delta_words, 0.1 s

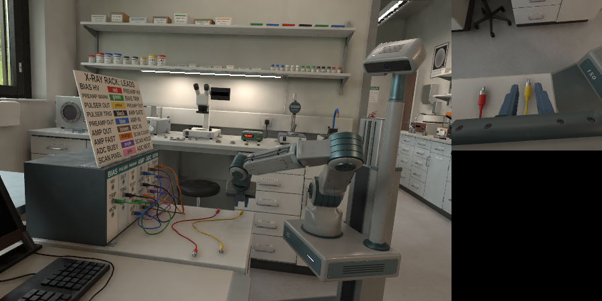R 85 390 1201, 9 78 61, 99 -1 -13, 27. Base. Camera 439, 1 15 99, 100 -6 0

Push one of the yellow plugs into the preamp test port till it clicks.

R right 1 down 12 away 1 tipaway 0 B500500500
